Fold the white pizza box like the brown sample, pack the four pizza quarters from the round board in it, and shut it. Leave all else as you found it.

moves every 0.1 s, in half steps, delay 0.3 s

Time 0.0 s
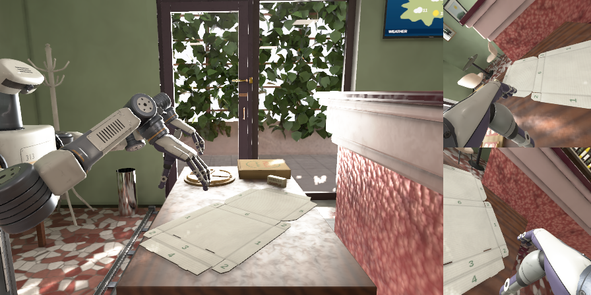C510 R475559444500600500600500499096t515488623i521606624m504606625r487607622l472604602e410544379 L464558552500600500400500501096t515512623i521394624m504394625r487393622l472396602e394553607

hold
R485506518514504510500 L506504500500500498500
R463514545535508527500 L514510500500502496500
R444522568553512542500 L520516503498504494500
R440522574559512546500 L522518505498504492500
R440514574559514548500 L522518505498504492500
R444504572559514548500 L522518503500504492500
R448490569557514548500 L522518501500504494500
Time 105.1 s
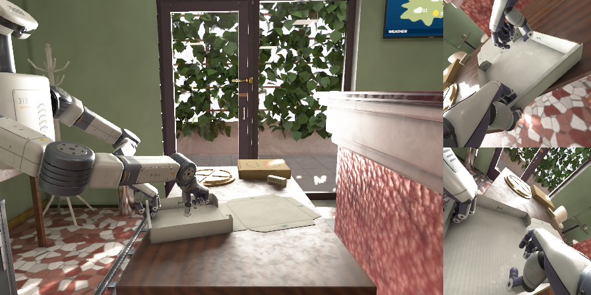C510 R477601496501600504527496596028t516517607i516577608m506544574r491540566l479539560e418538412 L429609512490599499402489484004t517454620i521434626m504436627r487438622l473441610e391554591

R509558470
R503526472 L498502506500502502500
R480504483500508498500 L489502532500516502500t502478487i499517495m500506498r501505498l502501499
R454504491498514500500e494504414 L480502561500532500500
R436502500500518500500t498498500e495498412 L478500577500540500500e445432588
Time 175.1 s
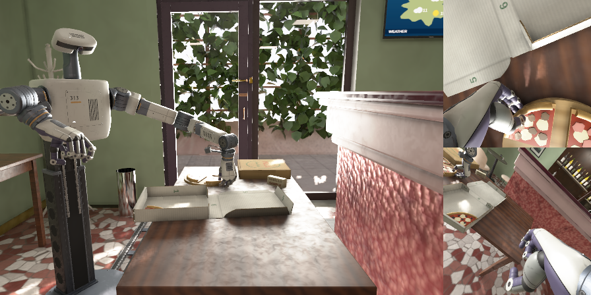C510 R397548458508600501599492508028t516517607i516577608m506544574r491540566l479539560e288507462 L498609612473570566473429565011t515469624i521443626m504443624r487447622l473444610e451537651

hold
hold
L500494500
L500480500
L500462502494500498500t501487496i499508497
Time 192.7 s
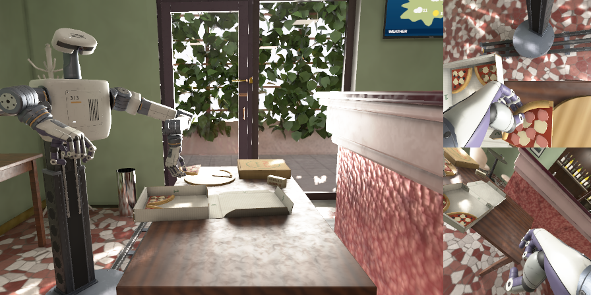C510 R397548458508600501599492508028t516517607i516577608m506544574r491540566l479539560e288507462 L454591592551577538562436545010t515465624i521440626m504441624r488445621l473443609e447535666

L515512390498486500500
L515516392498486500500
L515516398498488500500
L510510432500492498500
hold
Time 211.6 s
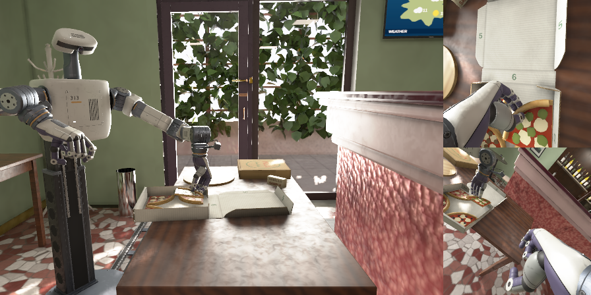C510 R397548458508600501599492508028t516517607i516577608m506544574r491540566l479539560e288507462 L473594537454576455446436446009t515464624i521439625m504440625r488445621l472442610e447545621

L496554494519500483500
L494544494517500482500
L496532496512500486500
L498516498
L498506500502500498500
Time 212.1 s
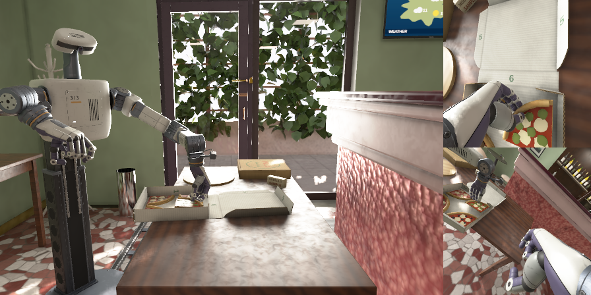C510 R397548458508600501599492508028t516517607i516577608m506544574r491540566l479539560e288507462 L473605536462585463440447440009t515464624i521439625m504440625r488445621l472442610e444547615

hold
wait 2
Rt500500501i500501502m500500501
Rt501496508i500507510m500501512r500499505l500500501
Rt503487515i501518516m499511532r499501524l501498514
Rt498477515i503524513m498539546r496527550l499509538 Lt501486495i499511496
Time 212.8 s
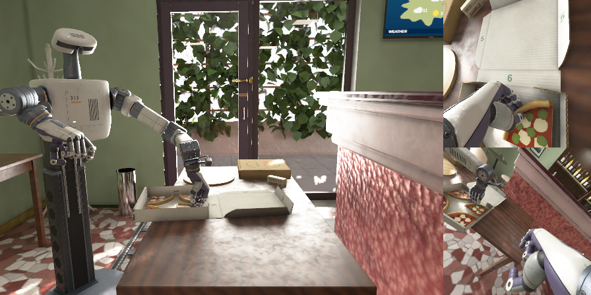C510 R397548458508600501599492508028t516517607i516577608m506544574r491540566l479539560e288507462 L473609535468589468437454437009t515464624i521440625m504440625r488445621l472442610e443548613

Rt497478508i504516506m498559536r496555550l493541546
Rt498486501i502506501m499550516r498563528l491562528
Ri503504499m500525502l495550505
Rt500496499i502503499m500509499r501518498l499525494
Rm500503500r500506498l501509496
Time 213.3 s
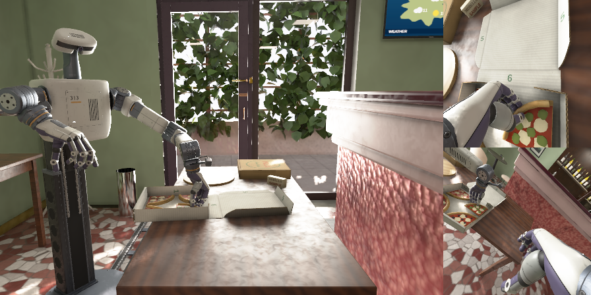C510 R397549458508600501599492508081t516495624i518602625m504579623r487563617l477549600e288507462 L473609535468589468437454437009t515465624i521440625m504440625r488445621l472442610e443548613

Rl500505498
Rl500504498
hold
hold
hold
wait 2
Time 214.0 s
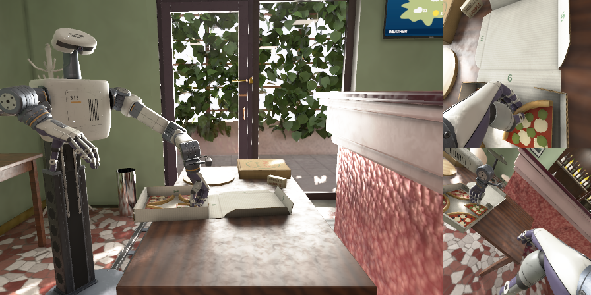C510 R397548458508600501599492508096t515487623i521605624m504606625r487607621l472604602e288507462 L473609535468589468437454437009t515465624i520440625m504440625r488445621l472442610e443548613

Rt500511502i500492502m500494500r500493500l500496502 L500498500t502489497i500508498m500504499
Rt500518502i500483502m500488500r500487500l501491505 Lt501496499i500503499m500501499
Rt500516501m500488500r500487500 L500496500t500501500i500499500m500499500r500499500l500499500
Rt500512500i500489500m500488500r500487500l500494503 L500492500t500503500i500497500m500497500r500496500l500496500
Rt500512499i500490499m500488500r500487500l500492503 L500474500t500505500i500495500m500495500r500494500l500494500
R496502504500500502500t500514500i500490500m500488500r500487500l500491503 L500454500t500517500i500483500m500484500r500480500l501485500
R481512521502498516500t500513500i500488500m500488500r500488500l500490502 L498424502500502502500t500515500i500487500m500487500l500484500
R465524541501494530500t500510500i500488500m500488500r500488500l500487500 L494404506498508504500i500492500m500491500l500487500e524464517
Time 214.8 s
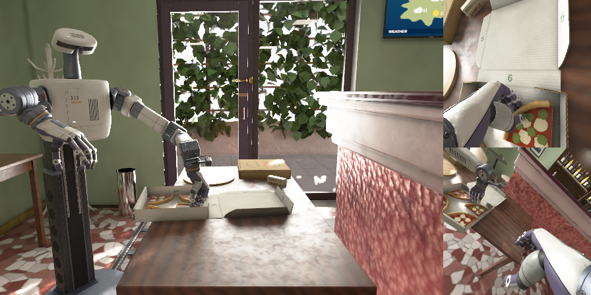C510 R397548458508600501599492508073t515504624i521589626m504594625r487593621l473596606e288507462 L473609535468589468437454437013t515467624i521438625m504439625r488444621l472442610e443548613

R454532555501492540500t500507500i500494500m500488500r500494500l500489500 L486406516490526514500r500496500l500493499
R454532559501492542500t500501500i500495500m500495500r500495500l500490499 L477428527481546523500
R460530565499494540500t500502500m500496500r500497500l500496500 L473454535475560527500
R468526573497494536500t500501500m500499500l500496500 L473472535471564523500
R476522577495496532500t501508499i500495499m500497500 L477488535468562517500
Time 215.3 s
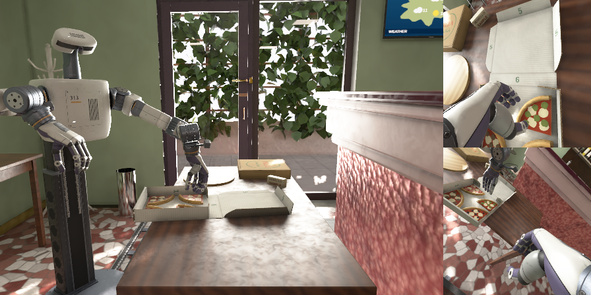C510 R390553464492600501599508511034t515523624i521571625m504573625r487572621l472578609e289506462 L471590536463587468434451443044t515483624i521424625m504424625r488424621l473422610e447541617

R482518580493498530500t500502500i500498500m500499500 L483494538464562513500
R492514582491500526500t500499500i500501500e558490494 L491498542460562507500
R502512586489502522500e566486494 L497500542456560501500
R512510586490504516500e576488498 L503500544454558495500
R518510585490504512500e584492502 L509498544454554489500
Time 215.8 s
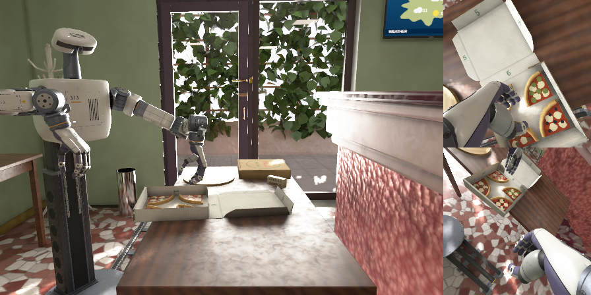C510 R382558480465594498593535514026t516527624i521567625m504569625r487569621l472572609e297505461 L464583544436572475428432489044t515483624i521424625m504424625r488423621l473421609e449543634

R524510581492506508500e586494506 L517492544454552483500
R530506579494508502500 L525484545453550477500
R534506577494508500500 L531480547453546471500
R538506575496510498500 L537478547453544465500
R538506575498510496500 L543476547455540459500
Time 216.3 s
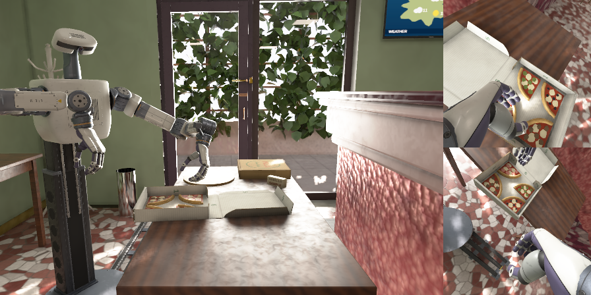C510 R383561503450586491586550507029t515525624i521569625m504569625r487569621l472571609e316503461 L465582556428568485436445554044t515483624i521424625m504424625r488423621l473421609e446547651

R540506575498512494500 L551478549457536453500
R540504573500512492500e571496526 L555478550459532449500
R540504573502512492500 L561478552462530445500e483496546
R540504571502512490500 L566478554466526441500
R540504571504514492500 L570478554470522439500
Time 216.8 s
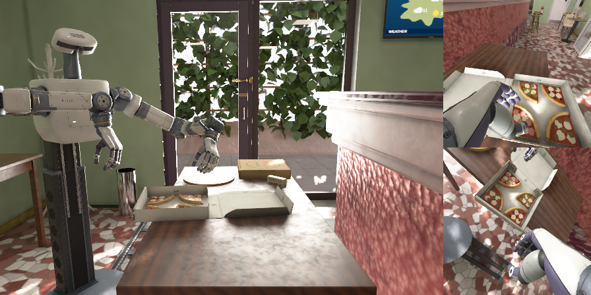C510 R392562522452587492587548498029t515525624i521569625m504569625r487569621l472571609e336503466 L475577568446582479453491588044t515483624i521424625m504424625r488423621l473421609e442547664

R540504571506514490500 L572480556472518437500
R540502571506514490500 L574478556474516435500
R540502571506514490500 L574478556480512435500
R538502567506514492500 L567480550484510440500
R525502545504510494500 L543488531491504460500
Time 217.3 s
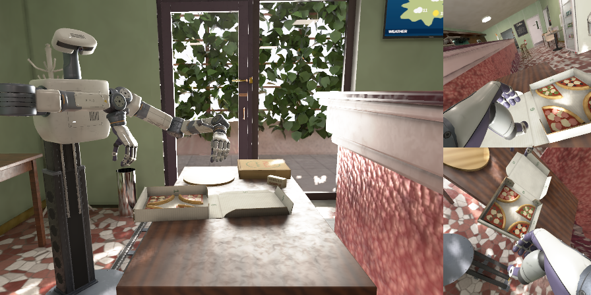C510 R402564540457591500590542489029t515525624i521569625m504569625r487569621l472571609e353503474 L493571581485591462481535592044t515483624i521424625m504424625r488423621l473421609e437548674

L518496511496502484500
hold
L498498498
L498500500500500500500
hold
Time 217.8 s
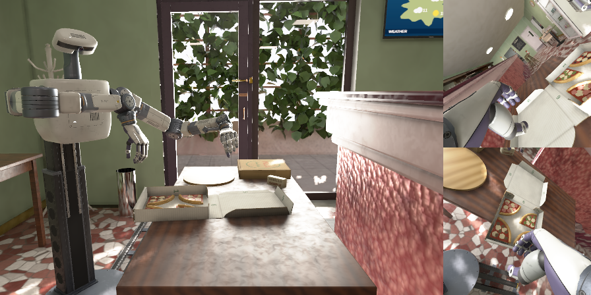C510 R410564553463593507591538482029t515525624i521569625m504569625r487569621l472571609e363505481 L507567590517585451504549587044t515483624i521424625m504424625r488423621l473421609e435550676

hold
hold
hold
hold
hold
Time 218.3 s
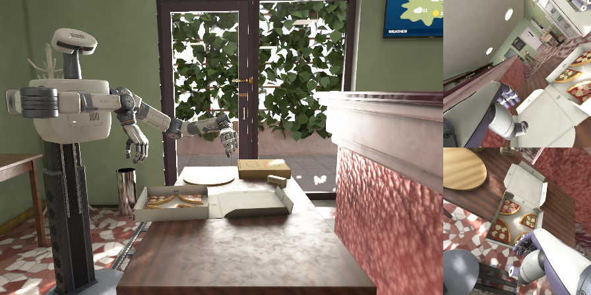C510 R410564553463593507591537482029t515525624i521569625m504569625r487569621l472571609e363505481 L507567590517585451504549587044t515483624i521424625m504424625r488423621l473421609e434550676

R500498500
hold
hold
hold
B502497503
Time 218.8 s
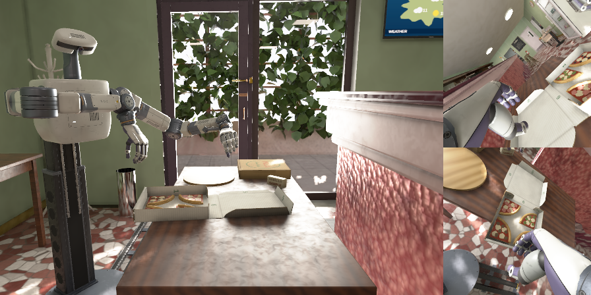C510 R410564553463593507591537482029t515525624i521569625m504569625r487569621l472571609e363505481 L507567590517585451504549587044t515483624i521424625m504424625r488423621l473421609e434550676

B507490511
L500500498 B515478523
R500502494502500500500 B523466535
B528456544
B531449551
B531445554
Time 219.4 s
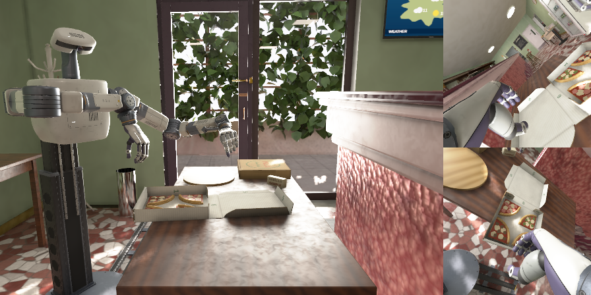C510 R411564552463593505592537485029t515525624i521569625m504569625r487569621l472571609e367505478 L507567592519585451501550587044t515483624i521424625m504424625r488423621l473421609e432550674

B529443555
B525445552
B520451545
B515460537
B510472526
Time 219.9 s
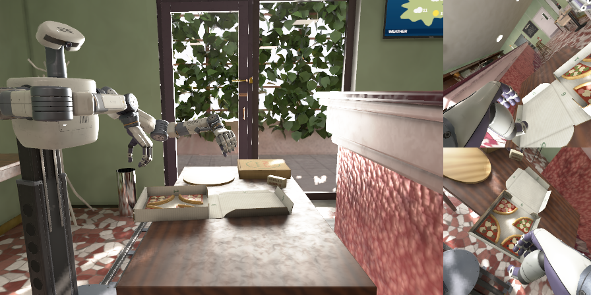C510 R418564535462593499593538504029t515525624i521569625m504569625r487569621l472571609e387505456 L504567593528585456484549585044t515483624i521424625m504424625r488423621l473421609e416550662

B505485514
R500500508
hold
hold
hold
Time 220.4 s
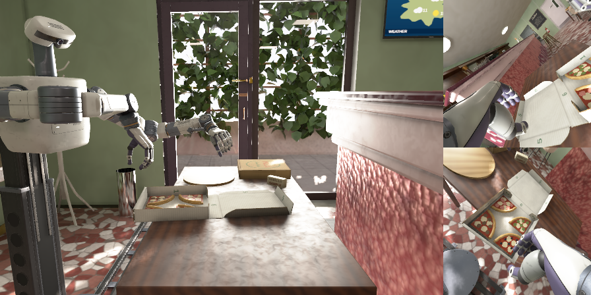C510 R420564527463593495592538513029t515525624i521569625m504569625r487569621l472571609e399505444 L500567594532585459475549584044t515483624i521424625m504424625r488423621l473421609e403550652

hold
hold
hold
hold
L500502500
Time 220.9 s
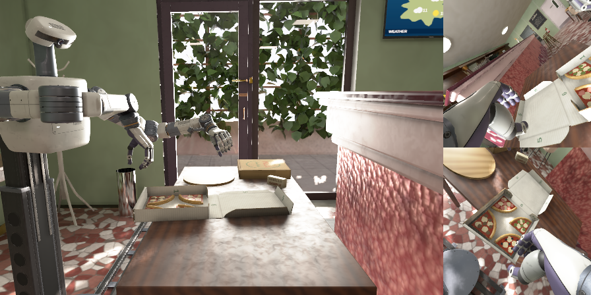C510 R420564528463593495592538513029t515525624i521569625m504569625r487569621l472571609e399506445 L500567594532585459475549584044t515483624i521424625m504424625r488423621l473421609e404550652

R500510500e500510500 L500510500e500510500
R500524500e500524500 L500524500e500524500
R500542500e500540500 L500540500e500540500
R500552500e500550500 L500552500e500548498
R500556500e500552500 L500556500e498550498
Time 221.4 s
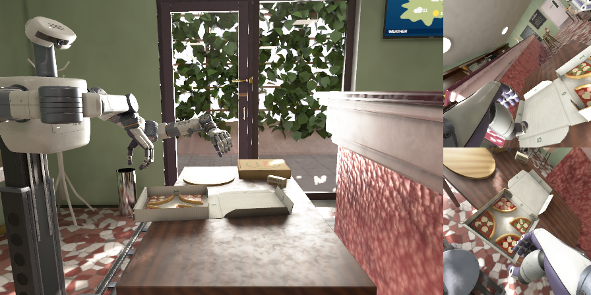C510 R420565528463593495592538513029t515525624i521569625m504569625r487569621l472571609e399506444 L500568594532585459475549584044t515483624i521424625m504424625r488423621l473421609e403550652

R500550500e500548500 L500550500e500546498
R500544500e500544500 L500544500e500542500
R500542500e500542500 L500542500e500542500
R500540500e500542500 L500540500e500542500
R500540500e500540500 L500540500e500542500
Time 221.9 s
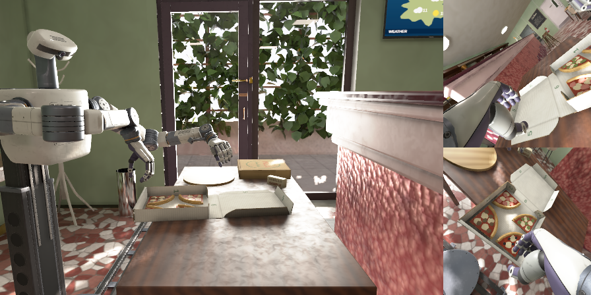C510 R420578528463593495592538513029t515525624i521569625m504569625r487569621l472571609e399517444 L500581594532585459475549583044t515483624i521424625m504424625r488423621l473421609e403561652

R500540500e500540500 L500540500e500540500
R500540500e500540500 L500540500e500540500
R500534500e500536500 L500534500e502538502
R500520500e500526500 L500520500e502528504
hold
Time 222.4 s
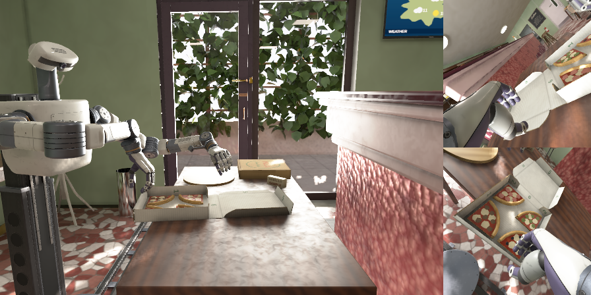C510 R420588528463593495592538513029t515525624i521569625m504569625r487569621l472571609e399528444 L500591594532585459475549583044t515483624i521424625m504424625r488423621l473421609e403572652

hold
hold
hold
hold
R502532498 L506516500492500500500
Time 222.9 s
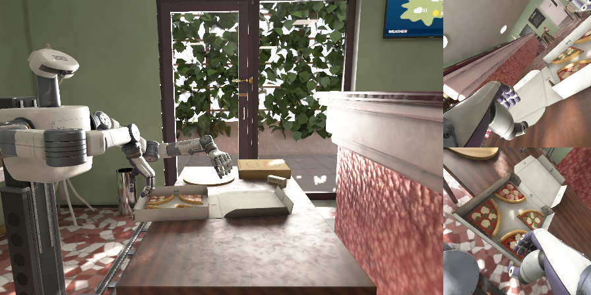C510 R420591528463593495592537513029t515525624i521569625m504569625r487569621l472571609e399533444 L500594594532585459475549584044t515483624i521424625m504424625r488423621l473421609e403577652

R500560494 L512530498484500500500
R500570494 L514540498480500499500
R502554496 L514536496482500497500
R500530500 L508524498488500498500
hold
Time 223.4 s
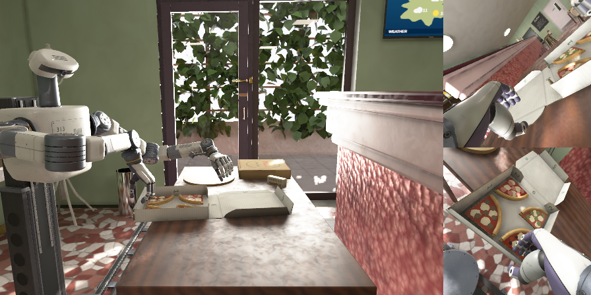C510 R420599527463593495592538513029t515525624i521569625m504569625r487569621l472571609e399536444 L501598594532582453476555580044t515483624i521424625m504424625r488423621l473421609e404580650

hold
hold
hold
Rt500504500i500495500m500495500r500496500l500495500
R502500502
R502500502500502500500t500504500i500495500m500495500r500496500l500495500
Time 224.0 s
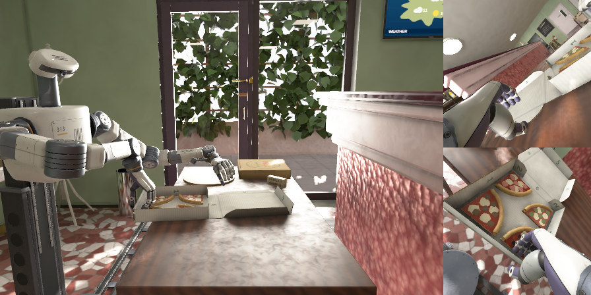C510 R420604527463593495592538513029t515525624i521569625m504569625r487569621l472571609e398541444 L503602593533578448476561576044t515483624i521424625m504424625r488423621l473421609e404584646

Rt500504500i500495500m500495500r500496500l500495500
Ri500495500m500495500r500496500l500494500
Rt500503500i500494500m500495500r500496500l500494500
R500498502t500503500i500494500m500495500r500496500l501494500
Rt500504500i500496500m500495500r500496500l501494500
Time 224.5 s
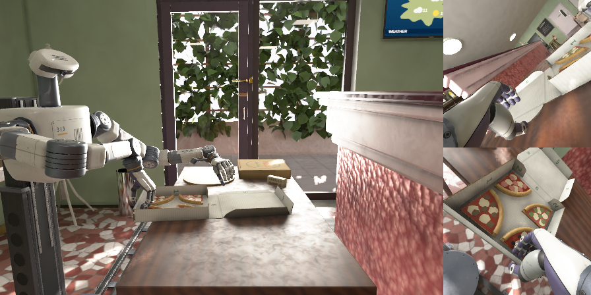C510 R420604527463593495592538512017t515530624i521562626m504561625r487564621l472564609e399541444 L503602593533578448476561576044t515483624i521424625m504424625r488423621l473421609e404584646

Rt500502500i500500499m500494499r500495500l500494500
R498500500500500498500t501510497i500493497m500498498r500492500 L500502500
R488504500500504494500t502521492i499487495m500496497 L504504496496502500500
R476510499500506490500t503529488i499484494m500493496 L508508490494506500500
R468514499500506488500t503527488r501495498 L512508484492508500500
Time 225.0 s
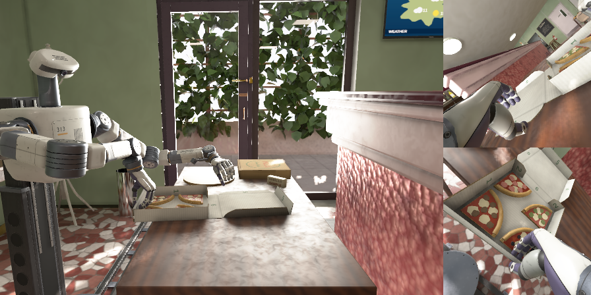C510 R420604527463593495592537512010t515532625i521558626m504556626r487557621l472554609e399541445 L503602593533578448476561576044t515483624i521424625m504424625r488423621l473421609e404584646

R466516497500506488500t503527488i499484493m501492496l500499500e498502500 L512510484492506500500
R466518497500506488500m501492497r501495498e498506500 L512510484492506500500
R464518499498508488500 L510512486492506500500
R464518499498508488500 L512508486490506500500
R466516499500506490500 L510510486492506502500
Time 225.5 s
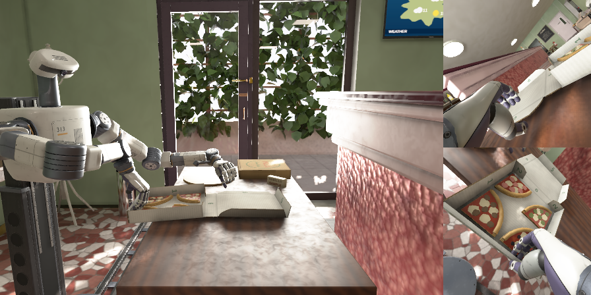C510 R415606527472596497596528508006t516535624i522556625m504556625r487553622l472553609e398541444 L505604590531575442480565573044t515483624i521424625m504424625r488423621l473421609e408585641

R476512497500504494500 L508506490494504500500
hold
hold
R498504500
hold
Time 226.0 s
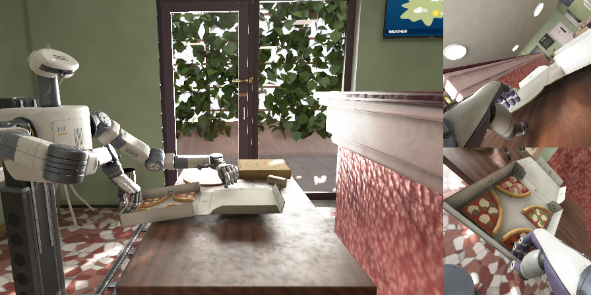C510 R409608527481598498598519503006t517535624i523556625m504555625r487553622l472552609e398544444 L507605587528571436483570570044t515483624i521424625m504424625r488423621l473421609e413585635

L498500492
L499500478
L497500466500502500500
L497500462
L497498462
L497500462
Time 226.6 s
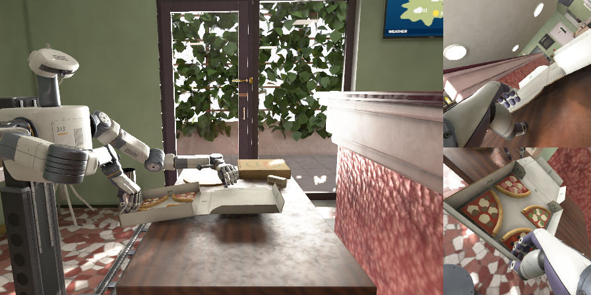C510 R408608527481598498598519503006t516535624i523555625m504555625r487553622l472552609e398544444 L507605586528571436483570570044t515483624i521424625m504424625r488423621l473421609e412586634

L499498460
L497500462500502500500
Rt501527488i497484494r501495497 L499498470
L498500484
hold
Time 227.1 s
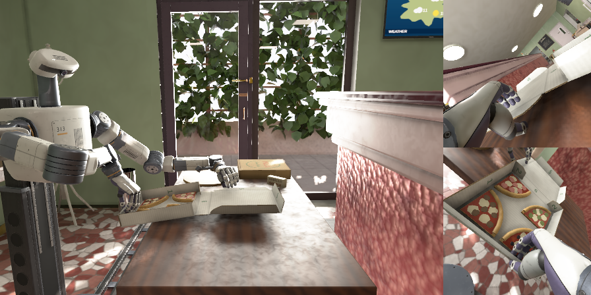C510 R408608527481598498598519503006t516535624i523555625m504555625r487553622l472552609e398544444 L506605576528571436484570570044t515483624i521424625m504424625r488423621l473421609e412588631

hold
hold
L500502502t500494500i500505500m500504500r500505500l500506500
hold
L500504504t500499500i500505500m500504500r500505500l500506500
L500504504i500505500m500504500r500505500l500505500
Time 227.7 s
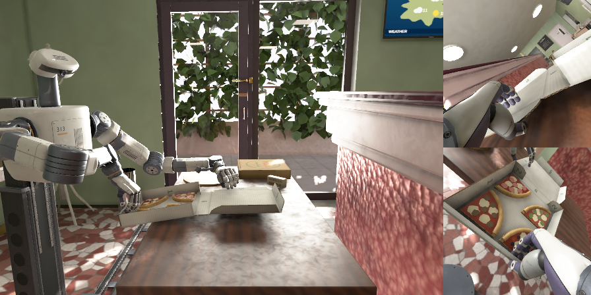C510 R408608527481598498598519503006t516535624i522555626m504555625r487553621l472552609e398544444 L506605572527571435484570570044t515483624i521424625m504424625r488423621l473421609e412588630

L500504504i500505500m500504500r500504500l500505500
L500504504i500505500m500504500r500504500l500505500
L500504504i500505500m500504500r500504500l500505500
L500504504i500505500m500504500r500504500l500505500
L500504504498498500500i500505500m500504500r500504500l500504500
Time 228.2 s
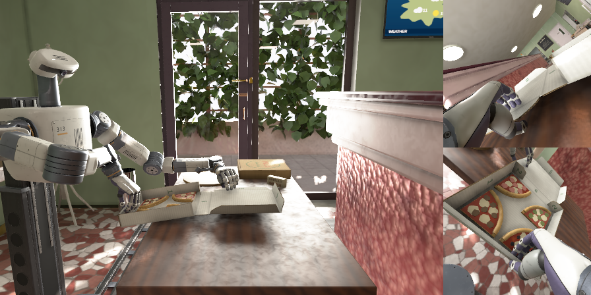C510 R408608527481598498598519503006t516535624i522555626m504555625r487553621l472552609e398544444 L506606573527571435484570570034t515481624i521433625m504431625r488432621l473431609e412589630

L500506504i500505500m500504500r500504500l500504500
L500506504i500505500m500504500r500504500l500504500
L500506504i500506500m500504500r500505500l500504500
L500506504i500506499m500504500r500505500l500504500
L500508504i500500499m500504500r500505500l500504500
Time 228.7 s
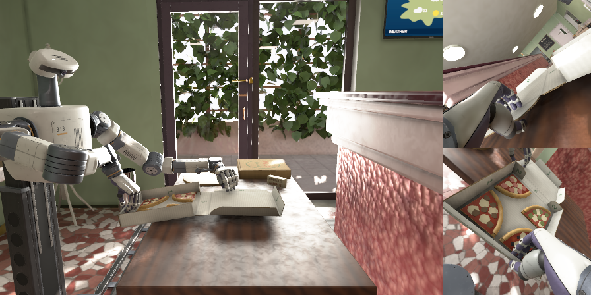C510 R408608527481598498598519503006t516535624i522555626m504555625r487553621l472552609e398544444 L506607574528571435484570569025t515478624i521439626m504437625r488438621l473438609e412589630

L500508504m500505500r500505500l500504500
L498508504502500500500i500498500m500505500r500505500l500504500
R500502500500500506500 L498504502516500500500m500505500r500504500l500504500e499488522
R502498500500500508500 L496502500532500501500t500496500i500502499m500501499r500501500l500501500
R504496500500500510500 L496500498542500499500t501493500i500503499
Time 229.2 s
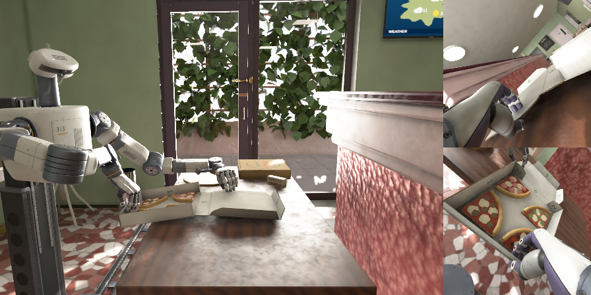C510 R408608527481598498598519503006t516535624i522555626m504555625r487553621l472552609e398544444 L506607575528570435484570569017t515475624i521442625m504444625r487446622l473444609e412589630

R504494500500500510500 L496498496542500499500t501490499i500505499m500503498r500501500l500501500
R504494500500500510500t501527488r501496498 L496496494542500499500m500505498
R504492500500500510500 L496494492544500499500t501489497i500507498
R506492500500500510500 L496494490544500499500t501487497
R506492500500500510500r500497499 L496494486544500499500t501485497i500507498
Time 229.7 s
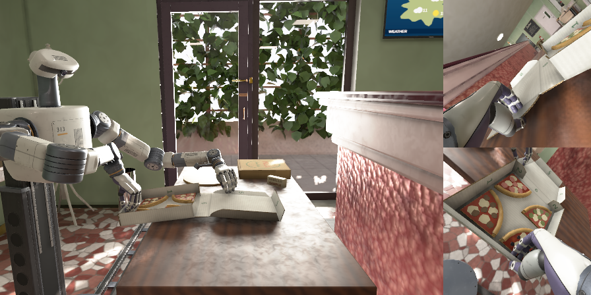C510 R408607527475597498597525504006t516534624i522555626m504555625r488552621l472552609e398544444 L505608575528585456484549586016t515474624i521442625m504444625r487448622l473447609e412584636

R506492500500500510500 L496496484544500499500t502485496
R506492500500500508500 L496496484544500501500t502484496i499506498
R506492500502500508500 L497496482544500501500t503483495i499506497m501505498
R506494500502500508500 L497496480546500499500
R504496500 L497498480546500499500t503483495i500507497m500507497
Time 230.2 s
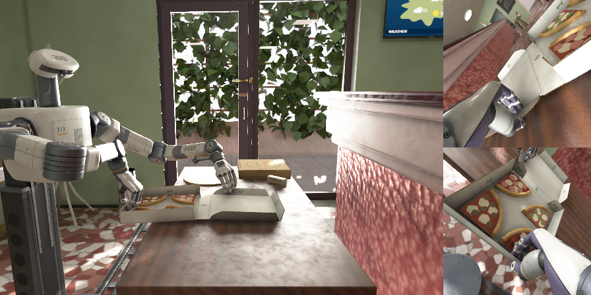C510 R409605527468595498595532504006t515534624i522554625m504554625r487552621l472552609e398542443 L505608574529595489484516597014t514473624i521444625m504445625r488449622l473447609e417576638

R502498502500500504500 L497498480544500499500
L497498480544500499500t502483495i500506498m500508497r500502499
L497500480544500499500t502483495i500506498r501503499
R502500500 L499500482546500499500t503480494i500509497m501510496r501504498l500502500
R502500500 L499502482546500499500t503479493i499510497m501511495
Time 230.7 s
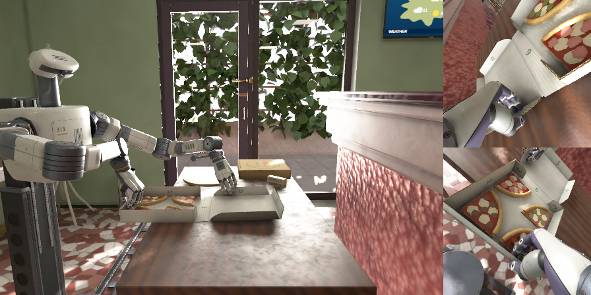C510 R409604527464593499593536504006t515534624i522555625m504554625r487552621l472552609e398542443 L505607572530593523484481597008t515469623i521447623m503445625r487449622l473447609e425570633

L499502482544498499500t503479492i499510496m501512495l500502500
Rt502529488m501494497 L499504482544498499500t503479492i499512495m501512495l500502500
L498506484544498499500t503479492m502512495r500504498
L498506486544498499500t503478491i499512495m502512494
L498508486544498499500
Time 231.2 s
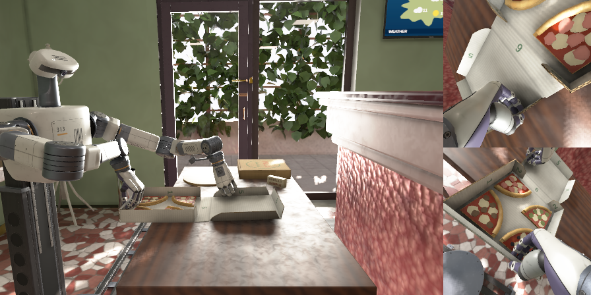C510 R409604527464593499593536504006t515534624i522555625m504554625r487552621l472552609e398542443 L505608569530580552485450585002t515465622i520449624m503447625r488450621l473449609e432566621

L498506486542500499500
L498504490528500499500
Lt503476491m500509495r501503499
hold
hold
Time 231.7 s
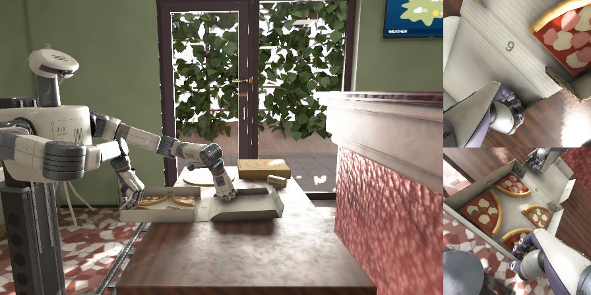C510 R410604527464593499593536504006t515534624i522555625m505554625r487552621l472552609e398542443 L505608567530554578484422560001t515466623i520450624m505449626r487451620l473451609e437563606

Rt502526489i498487494m500495497 L498498502490498500500t503478492i500510496m499509495
Rt502525490 L498496506474498501500t503480492i500509496m499508495
Rt502524491i499488495m500496498r501498499 L500492512462498501500t502482493m500510494
Rt502523491i500489496 L500492514460500501500i499508497e486504560
Rt502522491 L500492514460498501500t502483494i499507497m501509495r500502499
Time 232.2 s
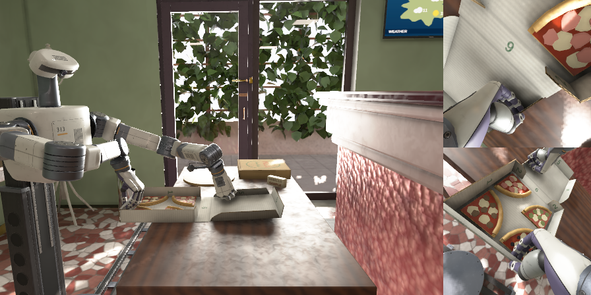C510 R410604527464593499593536504006t515534624i520555625m505555625r487552621l472552609e398542443 L505608567530558576484424564001t515465623i521450624m504449626r488451621l473451609e437563605

Rt502522492r500498499 L500492512462498499500
L500494514460500497500
L500492514460500495500
L498492516460500493500
L498492516460500493500
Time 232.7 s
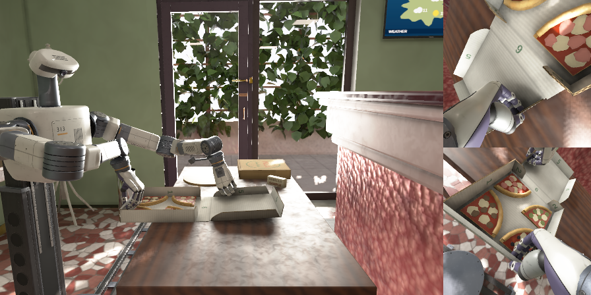C510 R410604527464593499593536504006t515534624i521555626m505555625r488553621l472552609e398542443 L504607569530580552484450585000t515466623i521451624m503449625r487451621l473451609e433565620

L498492516460500493500
L498490514462500491500t502484494i500505497
R504500500 L496486512464502483500
R508500500 L496480510469504475500
R518500499 L498472508471506473500
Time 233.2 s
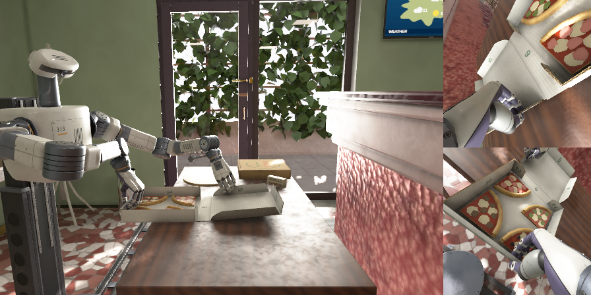C510 R410604527464593499593536504006t515534624i521555626m505555625r487553621l472552609e398542443 L504606571535591521484483597000t515465623i521451624m503450625r487451621l473451609e424570634

R528500499 L502466506471510473500
R536500499 L504464506471514475500
R542500499t503521492i500490496m500497498e506492510 L506466506471516475500i499503499m502507496
R552498499 L512466506473518475500t503483494
R562498500 L516466504475520477500
